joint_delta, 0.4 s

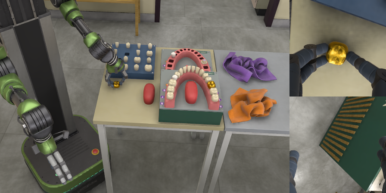R joints 0 16 88 0 -112 0, 618 -221 162, 53 0 -85, 85 0 53, 126, tips 0 -75 146, 12 74 147, -12 74 147. L joints 1 -38 110 -42 -57 -101, 225 284 11, 0 0 -100, 49 87 0, 28, tips 0 22 145, 12 -23 147, -12 -24 147. Torso joints 767. Base. Camera 1276 -369 1153, -55 44 -71, 62 79 1

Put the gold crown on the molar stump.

R500500501500500500500 L501483564519466463485t500485495i500513496m500513496 B500500500
